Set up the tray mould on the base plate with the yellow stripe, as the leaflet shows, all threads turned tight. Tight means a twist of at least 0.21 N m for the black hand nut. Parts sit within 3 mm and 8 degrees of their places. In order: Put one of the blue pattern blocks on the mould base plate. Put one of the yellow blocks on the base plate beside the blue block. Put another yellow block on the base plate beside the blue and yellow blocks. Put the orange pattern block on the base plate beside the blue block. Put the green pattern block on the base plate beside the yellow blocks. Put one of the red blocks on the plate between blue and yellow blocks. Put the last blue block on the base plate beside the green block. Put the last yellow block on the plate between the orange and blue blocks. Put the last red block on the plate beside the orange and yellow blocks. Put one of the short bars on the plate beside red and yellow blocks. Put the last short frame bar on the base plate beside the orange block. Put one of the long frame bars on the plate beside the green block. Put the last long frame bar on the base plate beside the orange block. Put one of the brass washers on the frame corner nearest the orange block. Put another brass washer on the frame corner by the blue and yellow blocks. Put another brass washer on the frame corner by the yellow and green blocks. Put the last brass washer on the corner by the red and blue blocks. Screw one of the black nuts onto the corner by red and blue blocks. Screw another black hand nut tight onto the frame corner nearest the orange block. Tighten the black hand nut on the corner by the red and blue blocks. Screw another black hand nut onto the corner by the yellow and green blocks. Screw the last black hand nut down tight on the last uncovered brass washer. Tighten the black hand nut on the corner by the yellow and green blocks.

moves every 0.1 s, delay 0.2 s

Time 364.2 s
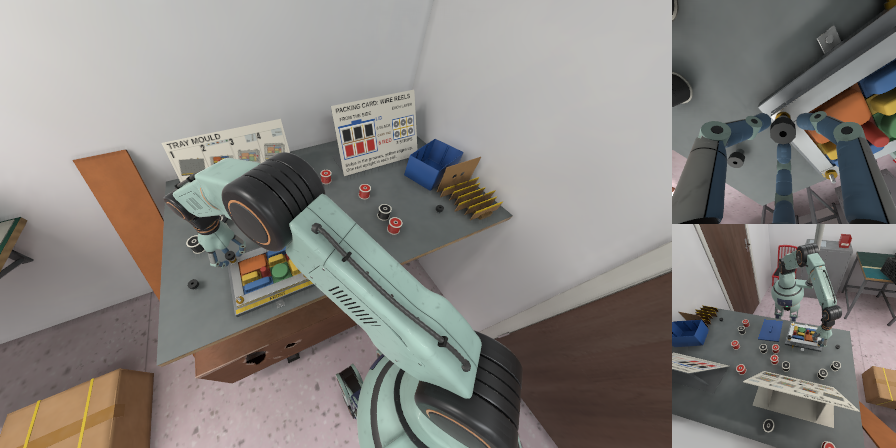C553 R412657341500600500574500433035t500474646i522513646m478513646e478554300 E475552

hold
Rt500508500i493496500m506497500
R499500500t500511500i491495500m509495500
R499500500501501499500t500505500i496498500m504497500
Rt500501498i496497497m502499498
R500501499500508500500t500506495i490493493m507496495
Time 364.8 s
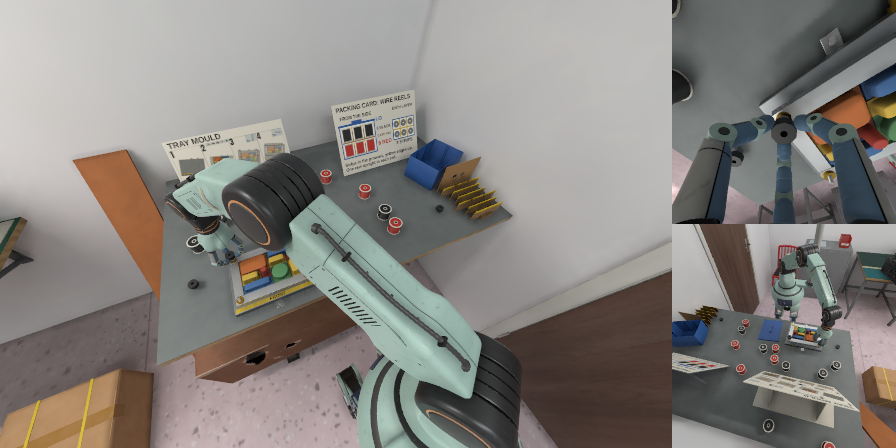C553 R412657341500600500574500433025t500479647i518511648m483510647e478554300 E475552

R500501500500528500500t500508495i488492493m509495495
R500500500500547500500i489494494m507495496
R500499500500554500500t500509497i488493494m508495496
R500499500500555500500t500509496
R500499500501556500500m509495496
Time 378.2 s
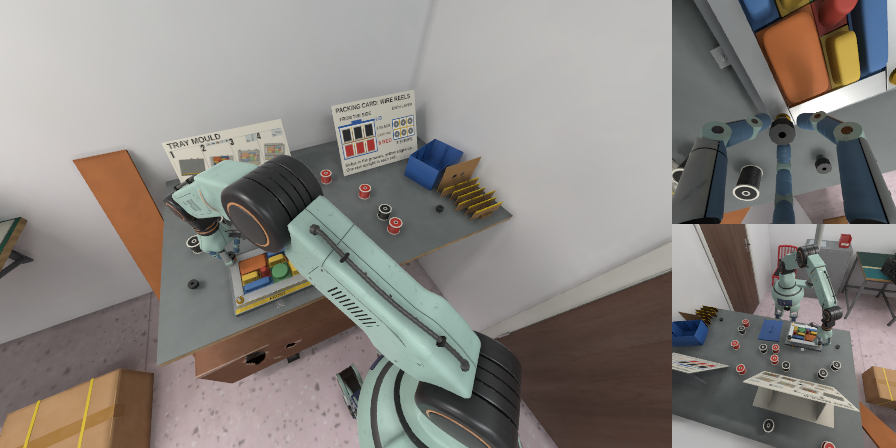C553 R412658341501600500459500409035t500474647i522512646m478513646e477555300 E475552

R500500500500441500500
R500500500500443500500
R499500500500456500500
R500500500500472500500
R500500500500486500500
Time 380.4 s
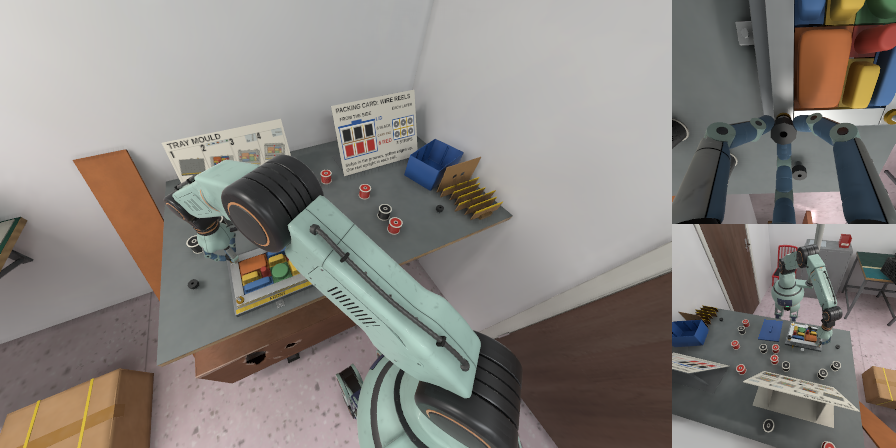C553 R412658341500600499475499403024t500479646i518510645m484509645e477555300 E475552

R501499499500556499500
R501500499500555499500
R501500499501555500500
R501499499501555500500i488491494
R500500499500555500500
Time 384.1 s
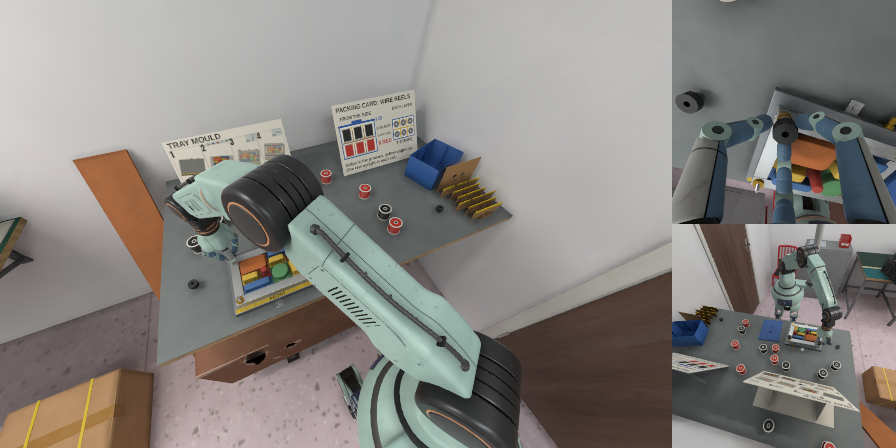C553 R412658341500600500595500533030t500476645i521512646m481511646e477555300 E475552

R500500500499443501500m500501499
R500500500500442500500
R500500500500443500500
R500500500500444500500
R500500500500443501500
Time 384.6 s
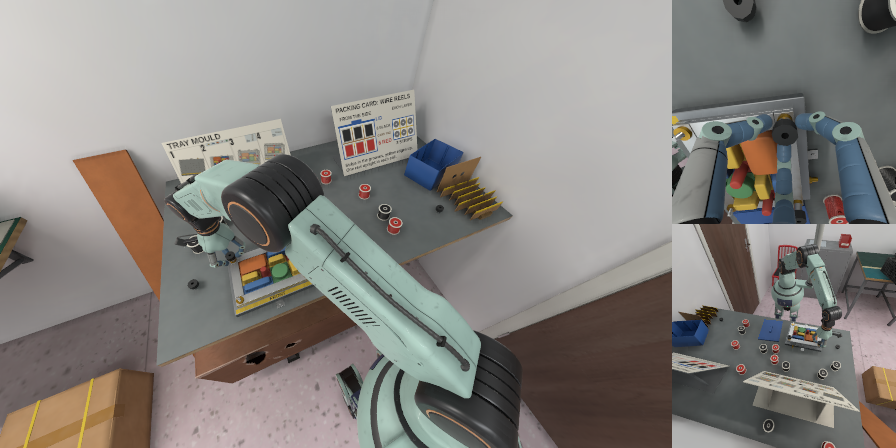C553 R412658341500600500515500599031t500476645i521512646m480512645e477555300 E475552

R500500500500443500500
R500500500500442500500
R500500500499443500500
R500500500500442500500m501499500
R500501500500442500500
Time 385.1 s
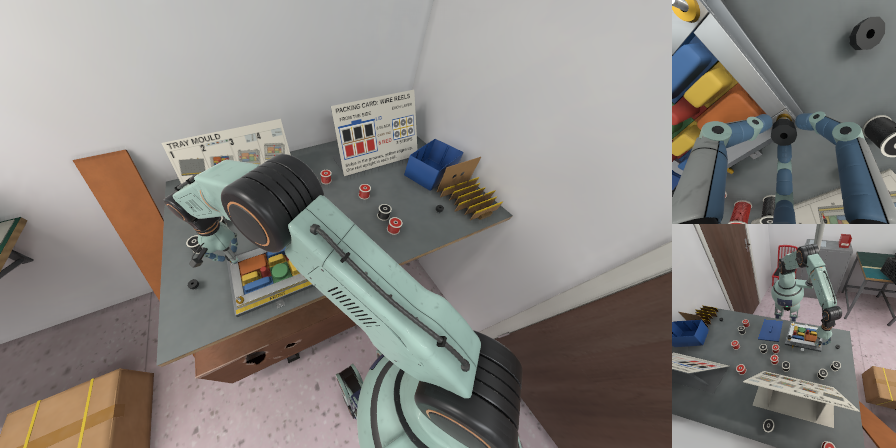C553 R412658341499600500420500560031t500476645i521512646m480512645e477555300 E475552

R500500499500443500500
R500500500500443500500
R500500500500442500500
R500500500500443500500
R500500500500443501500m500500501
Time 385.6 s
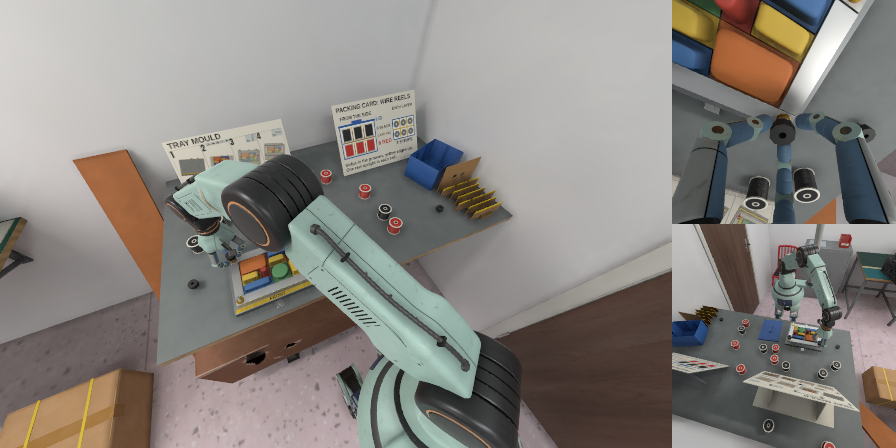C553 R412658341500600500410500457031t500476645i521512646m481512645e477555300 E475552

R500500500500443501500
R500500500500444500500t500499501i501501500m499501501
R500500500500442500500
R500500500500442500500m499501500
R500500500500451500500m498501500
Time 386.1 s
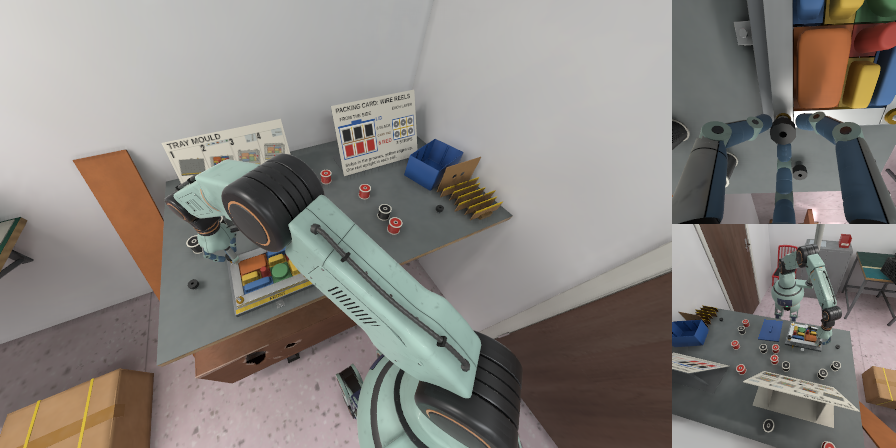C553 R412658341499600500495500400031t500476646i521512646m480512646e477555300 E475552

R500500500500464500500t500499500
R500500500500479500500
R500500500500491501500
hold
hold
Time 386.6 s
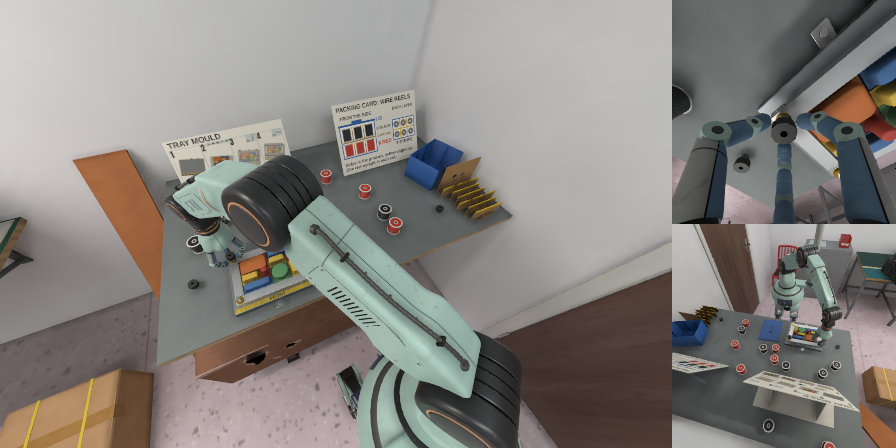C553 R412658341500600499567500426035t500474646i522513646m479513646e477555300 E475552

R500500500500501499500t500505500i495497500m504497500
Rt500511500i490494500m509494500
R500500500501501499500t500503499i498499499m502498499
Rt500508496i488493494m510494495
R500500499500501500500t500516491i478487486m520489487
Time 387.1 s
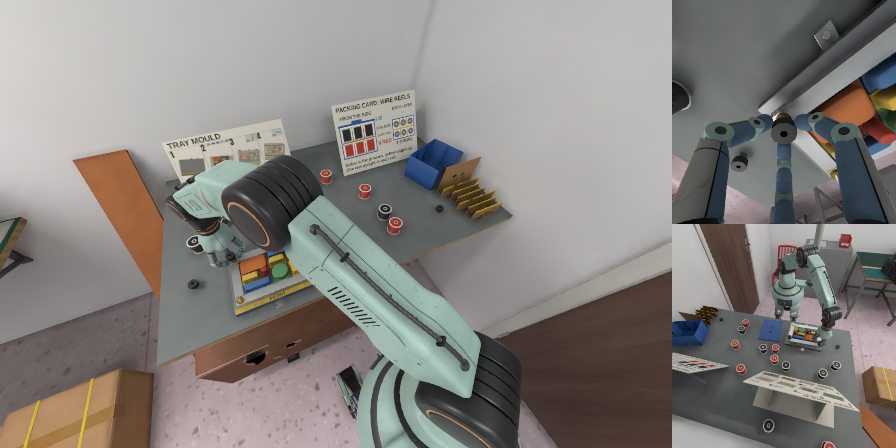C553 R412658341500600500568500427027t500479647i519511647m482511646e477555300 E475552

R500499500500505500500t500515492i480488488m518490489
R500499500500522500500m517491490
R500499500500541500500t500514493
R500499500501549500500
R500499500501551500500t500517492i477488486m519489488
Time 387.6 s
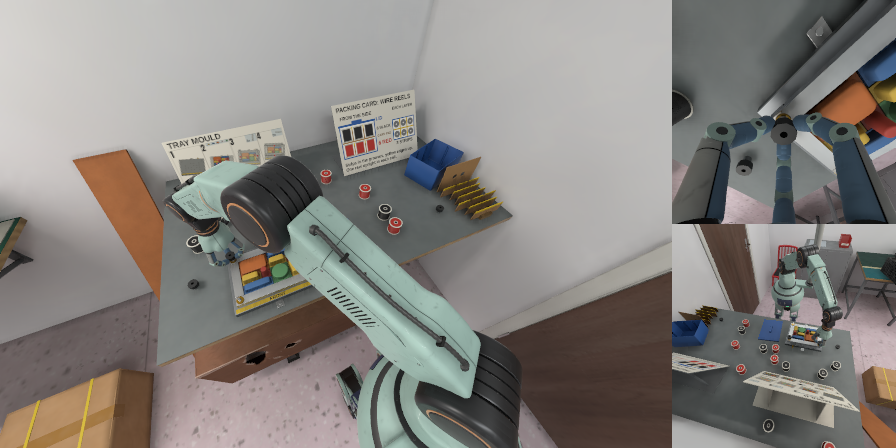C553 R412658341501600500556500417023t500480645i518510646m484509645e477555300 E475552

R500499500500551500500t500519490i475486483m522488486
R500499500500551500500t500521489i472485481m525487484
R500499499501551500500i473485481
R501499499501550500500
R501499499500551500500
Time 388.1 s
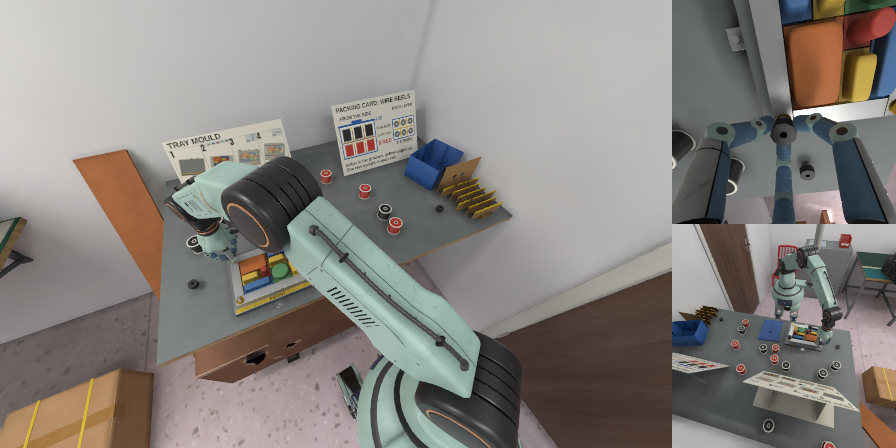C553 R412658341501600500464500407023t500480645i517510646m484509645e477555300 E475552

R501499499500552500500
R501499499500550500500
R500498499500548500500
R500499498500541500500
R500499498500533500500
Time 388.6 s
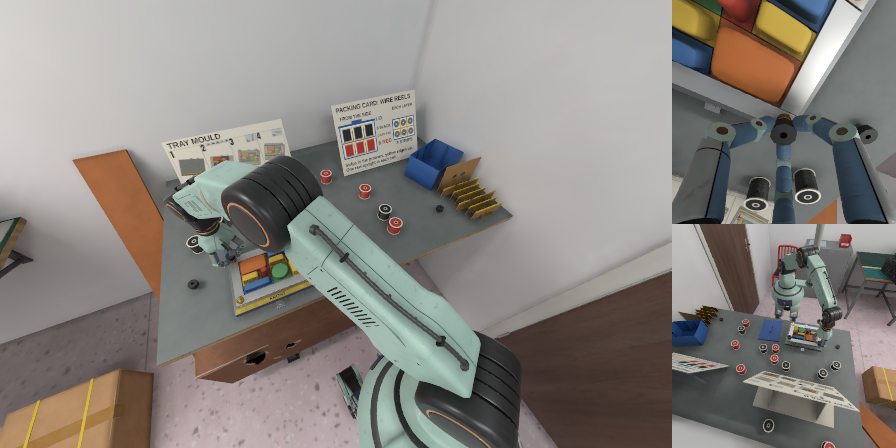C553 R412658341500600500403500476023t500480645i517509645m484509645e477555300 E475552

R500498498500528499500
R500498498500527499500
R500499498501527500500
R500498498501527500500
R500498498500528500500
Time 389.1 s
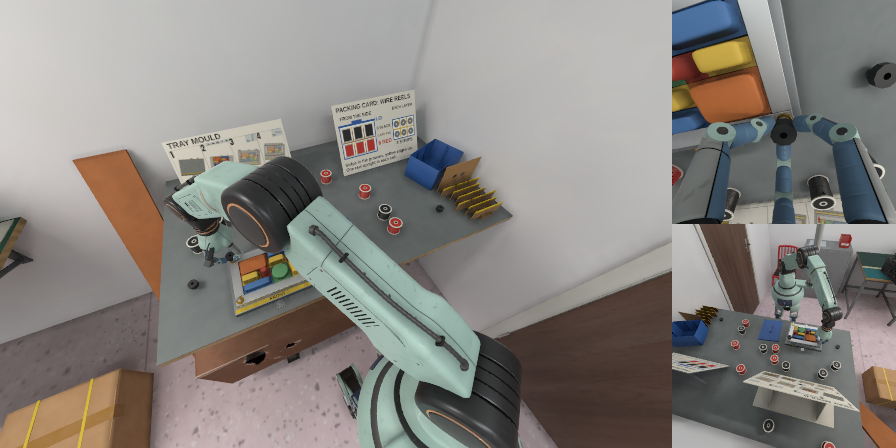C553 R412658341501600500408501539023t500480645i517510645m483509645e477555300 E475552

R500499498500528500500
R500498498500528500500
R499498498500528500500
R499499498500527500500
R499498498500526500500
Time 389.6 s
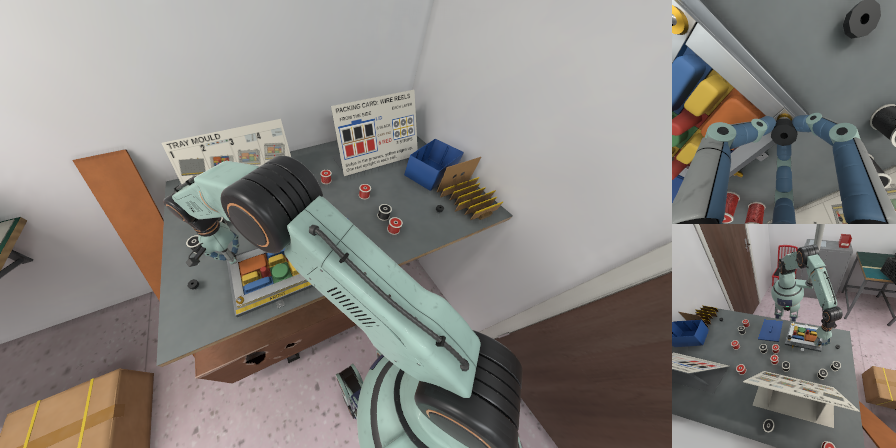C553 R412658341501600500440500580023t500481645i517510645m484510645e477555300 E475552

R499498498500519500500
R499498498500513501500
R499498498500510501500
R499498499500510500500i472486481m524484482
R499499499500509500500
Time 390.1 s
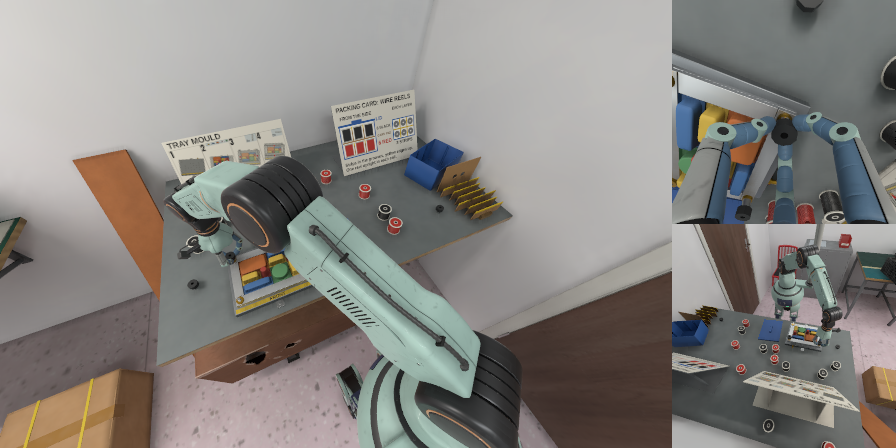C553 R412658341501600500476500597023t500481645i518509645m484511645e477555300 E475552

R499499498500510500500
R499498498500517500500i471487481m523483483
R499498499500523500500
R498498499500519500500
R498498499500513500500m521482484
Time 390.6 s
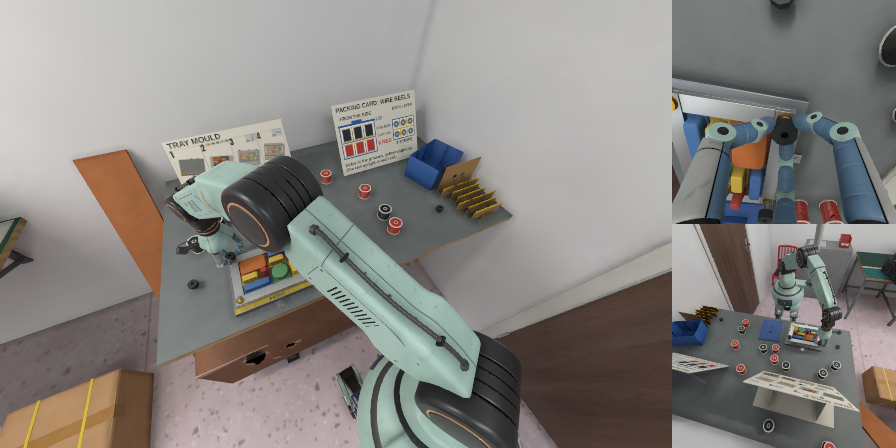C553 R412658341501600500499500600023t500481645i519509645m486512645e477555300 E475552

R499498499501510500500
R499498499501509500500
R498498499500509500500i470488481m520480484
R498498499500509501500
R499498499500510501500
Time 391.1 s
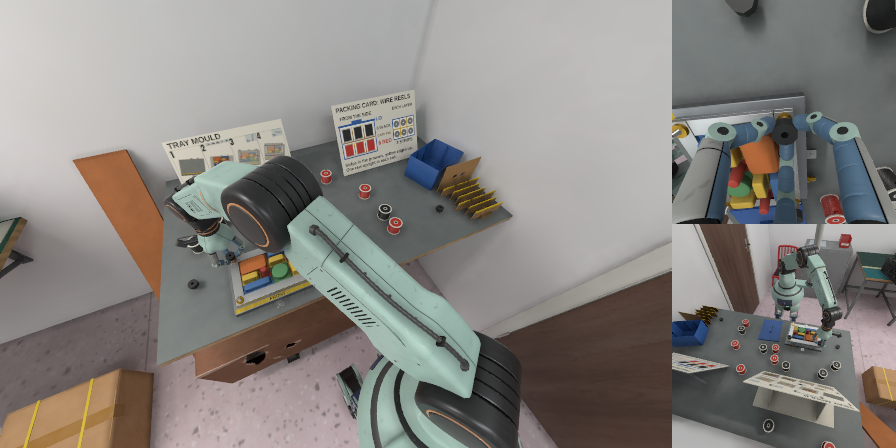C553 R412658341501600500524499597023t500481645i519509645m486512645e477555300 E475552

R499498499500510500500
R499498499500510500500
R499498499500509500500i469489481m519478484
R500500500500500500500
hold
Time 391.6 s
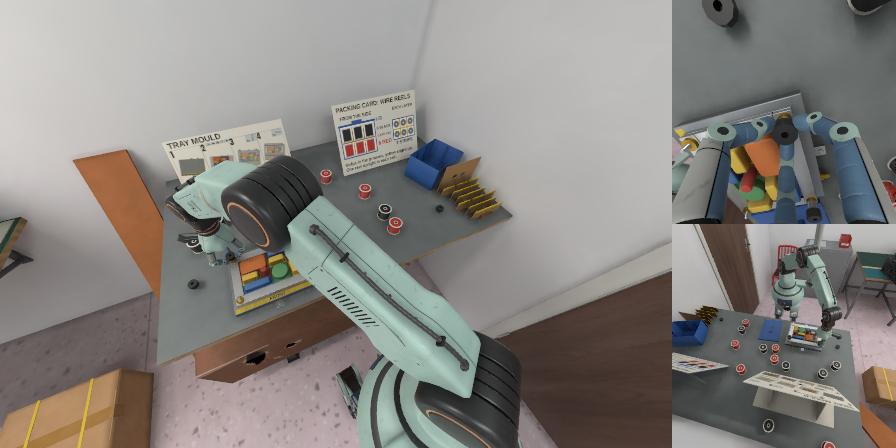C553 R412658341501600500541500591023t500481645i519509645m486512645e477555300 E475552

hold
hold
hold
R500500499500502500500
R500500499500507500500t501520489m518478484
R500500499500512500500
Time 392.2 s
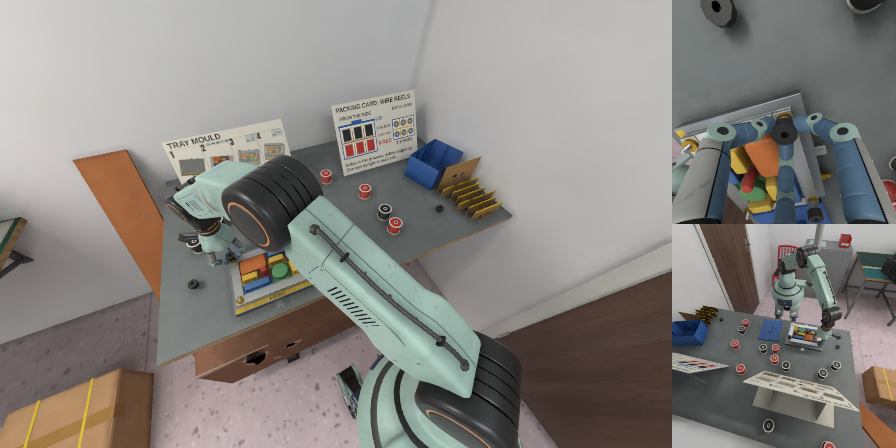C553 R412658341500600500541500591022t500481645i518510645m486511645e477555300 E475552

R500500500500514500500
R500500500500514500500
R500499500500511500500
R500499500500507500500
R499500500500506499500t501520489i469489480m517477485
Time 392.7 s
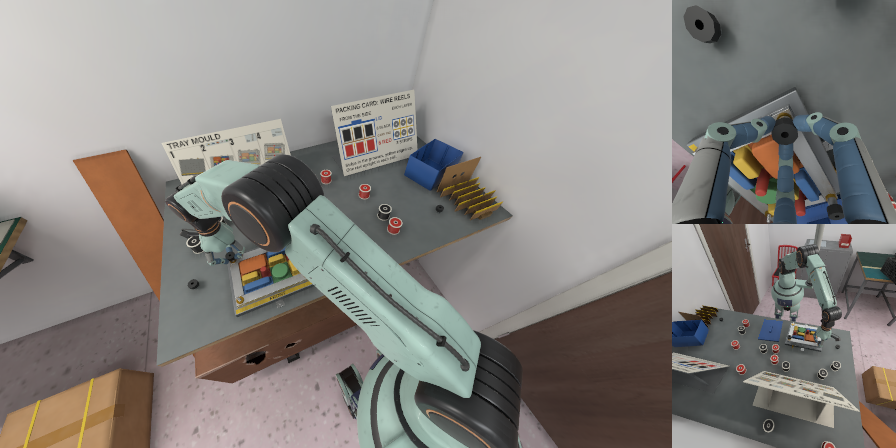C553 R412658341500600500558500581022t500481645i518510645m486511644e477555300 E475552

R499500500500506499500
R500500500500499500500
hold
hold
hold
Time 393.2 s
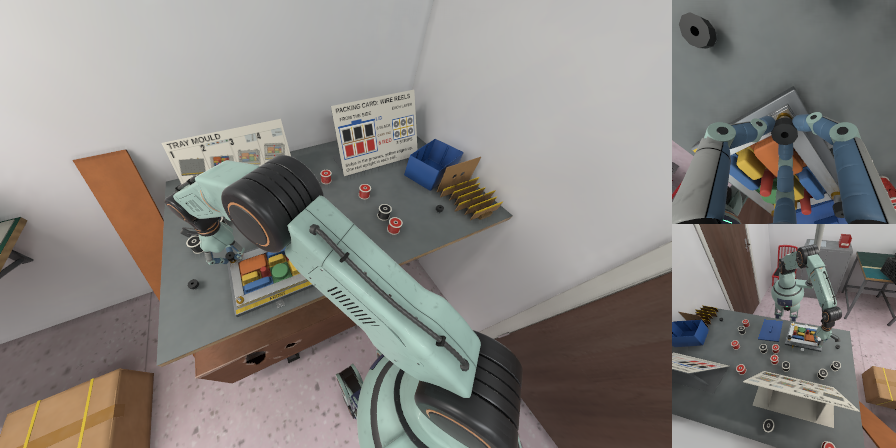C553 R412658341501600500561500580023t500480645i518509645m486511645e477555300 E475552

hold
R500500500500497500500t501516492i475492487m516485489
R500500500500492500500t500506498i491497497m505494497
R500500500500492500500t500499500i501500500m499500500
R500500500500493500500t500497500i502501500m497501500
Rt500495500i504502500m496502500
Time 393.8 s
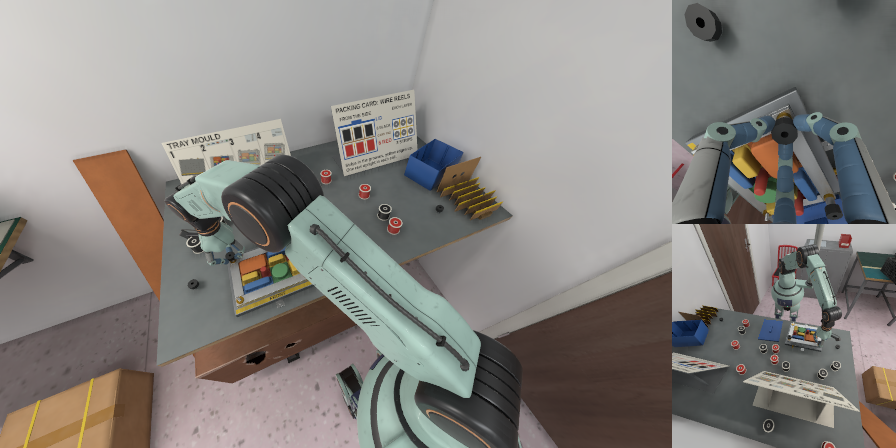C553 R412658341500600500554500584024t500480646i519510646m485511645e477555300 E475552

R500500500500499500500t500492500i506504500m491504501
Rt500494501
Rt500496501m494502501
R500498500t500500501i500501501m498500501
R500490500
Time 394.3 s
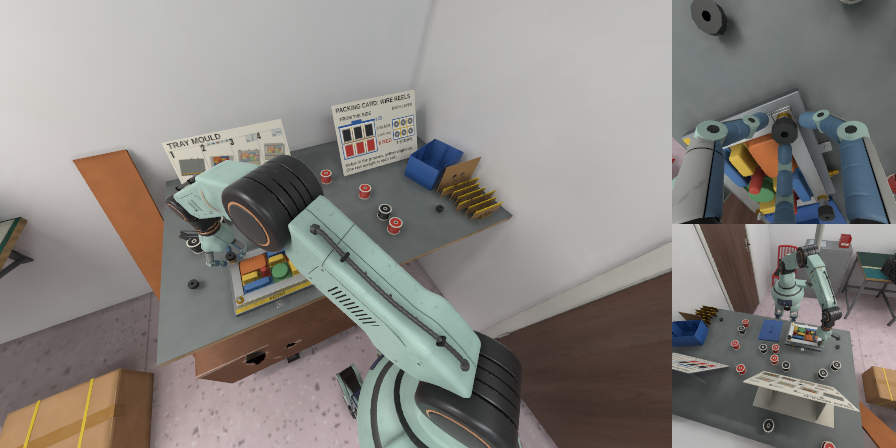C553 R412658341500600500550500587041t500471646i525514646m476515646e477555300 E475552

R502481501500496500500i499500500
R513483505500481500500
R525490511500464500500
R536492517499453500500
R543492520499450500500
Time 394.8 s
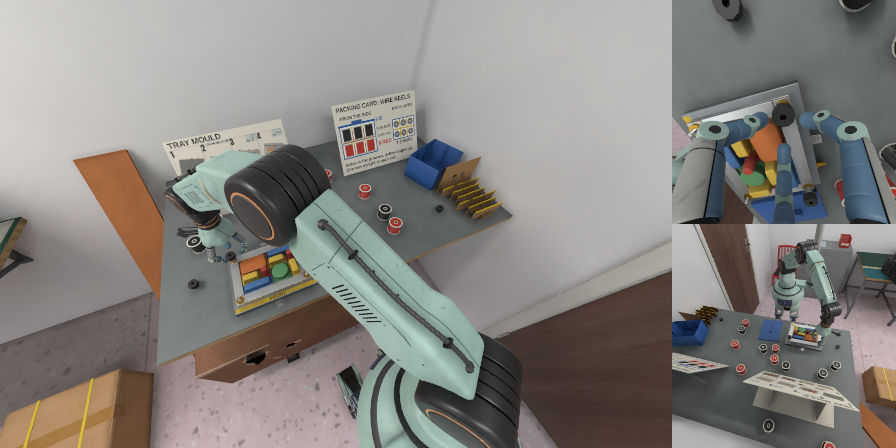C553 R416652343500600500531500595041t500471647i525514646m475515647e480551300 E475552

R549492522500448500500
R549493522500449500500
R549495522499449500500
R547497521499449499500
R542499519500451499500
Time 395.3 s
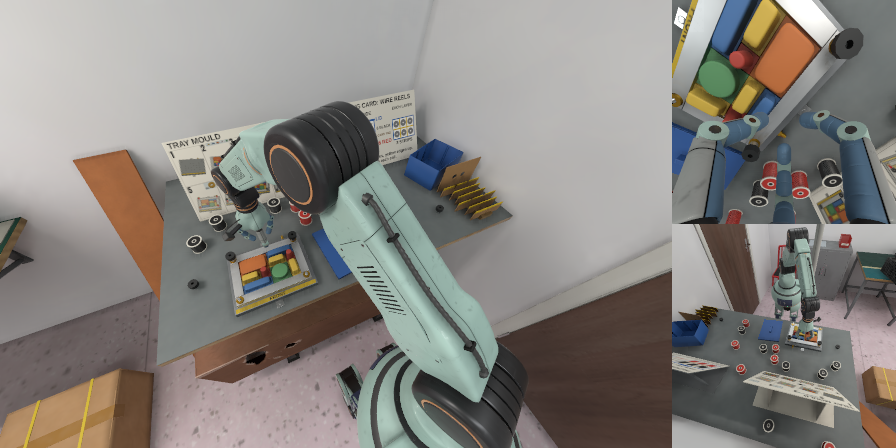C553 R441648354499600500441500581041t500472647i525515646m475515647e493539303 E475552

R533502515500456500500
R522506510500466500500
R511507505500479499500
R504505502500489499500
R501502501501496500500
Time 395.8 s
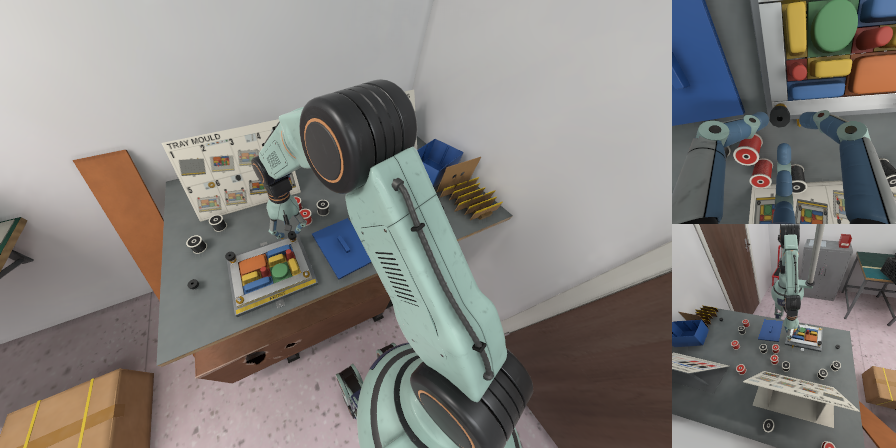C553 R459649361500600500401500517041t500472647i525515646m475515647e503535307 E475552

hold
R500499500500500500500
hold
hold
R500508500
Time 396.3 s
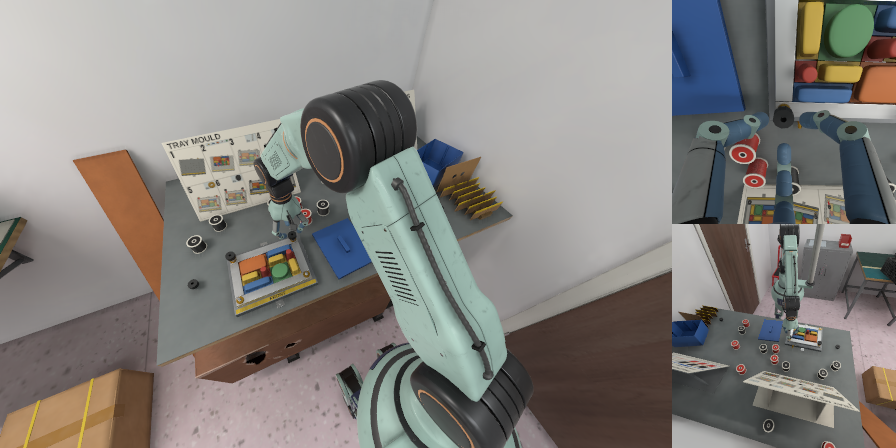C553 R460650362500600500400500510041t500472647i525515646m475515647e504535307 E475552

R501514499
R501516499
R500515499
R500509499500500499500
R500503500
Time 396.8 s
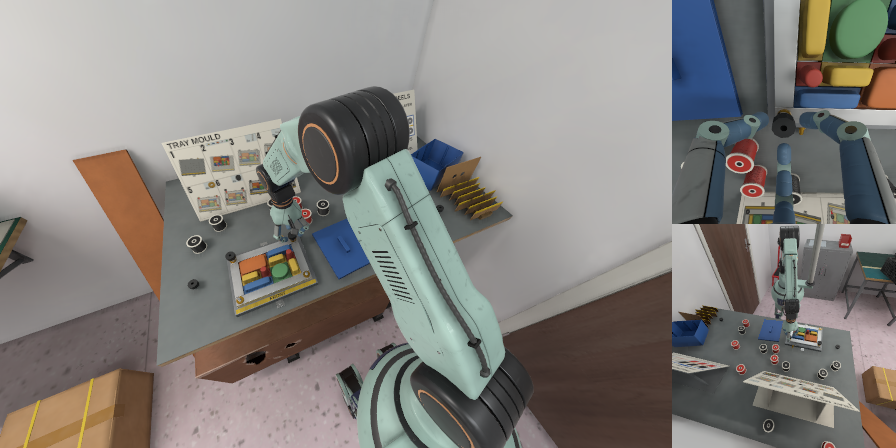C553 R460656362500600500400500510041t500472647i525515646m475515647e502537309 E475552

hold
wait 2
R501500499t500512500i490494500m511494500
R501499499500501501500
Rt500512500i490494500m511494500
Rt500501499i498499500m501499499
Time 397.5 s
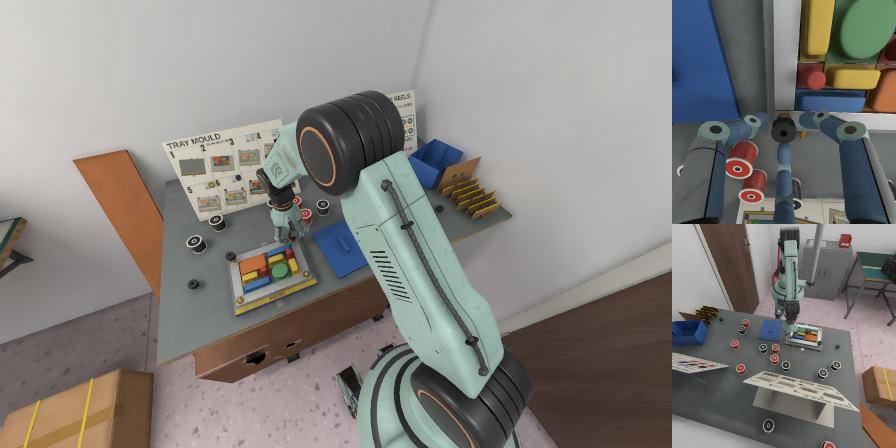C553 R460657361501600500400501510036t500474647i523513647m477513647e502539310 E475552

R500500500500501500500t500510495i489493494m514491492
R500501500500504500500t500519490i479488486m524485484
R500500500500516500500t500519490i479488486m525486485
R500499500500528500500i479489487m524486486
R500499500500531500500m523485486
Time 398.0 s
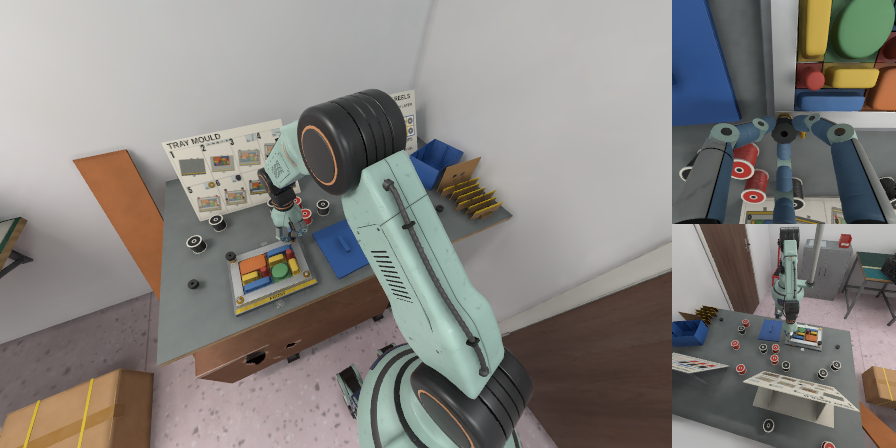C553 R460657361500600500401500513023t500481647i517509646m482511647e502538309 E475552

R500499500500530500500i477490487
R500499500500528500500m522484486
R500499500500527500500
R500499500500520500500
R500499500501513500500
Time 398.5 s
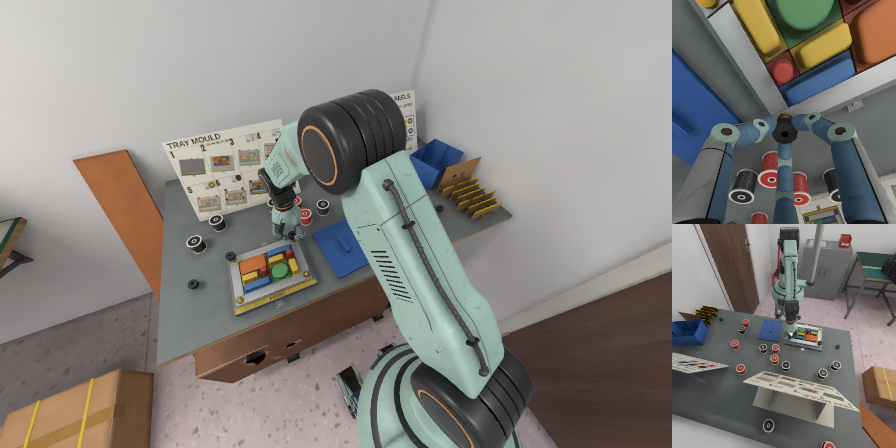C553 R460657361500600500422500562023t500482646i518508646m483512647e502538310 E475552

R500499500501509500500t500519491i475491486m523483485
R500499500500509500500t500521489i472489483m525481482
R500499500500510500500t500523487i470488480m528480479
R500499500500511500500t500524486i469487479m529479478
R500499500500516500500
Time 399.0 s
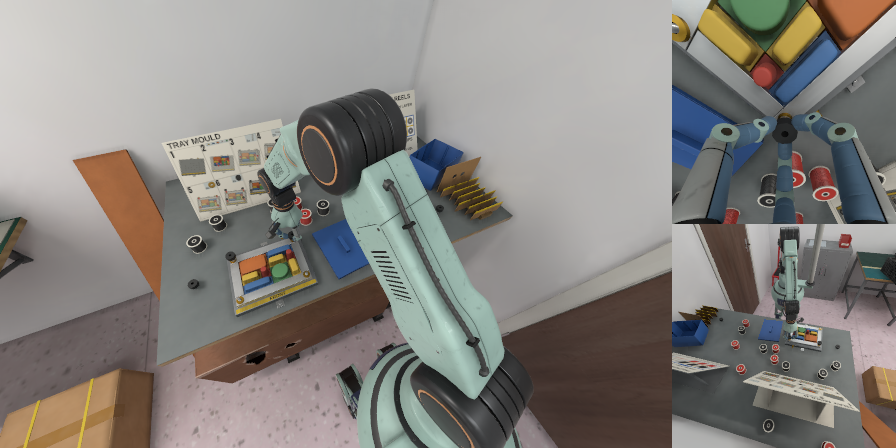C553 R460657361500600500441500581023t500482646i517509646m483511647e502538309 E475552

R500499500500522500500
R500499500500519500500
R500499500500514500500
R501499500500510500500
R501499500500509500500
